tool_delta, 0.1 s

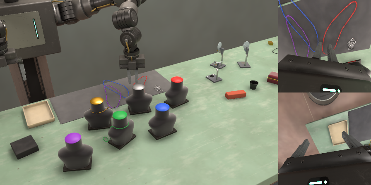R -536 531 974, 0 100 0, 92 0 40, 110. L -48 631 1118, 0 100 0, 100 0 2, 19. Camera 684, -2 53 85, 100 3 0

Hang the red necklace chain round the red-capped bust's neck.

R500500500 L502500503500500499500
